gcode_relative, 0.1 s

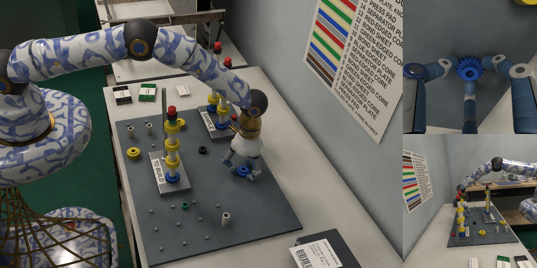R 654 -124 25, 1 0 -100, 99 -15 1, 39, tips 0 -27 146, 24 14 147, -24 14 147. Base. Camera 313 -898 913, 19 72 -67, 97 -22 4

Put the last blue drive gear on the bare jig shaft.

G91 G1 X0.0 Y0.0 Z0.0 A0.0 B0.0 C0.0 S20.6
M100 (thumb) 0.0 4.6 -2.2
M100 (index) -4.8 -3.4 -2.8
M100 (middle) 5.7 -2.8 -2.8
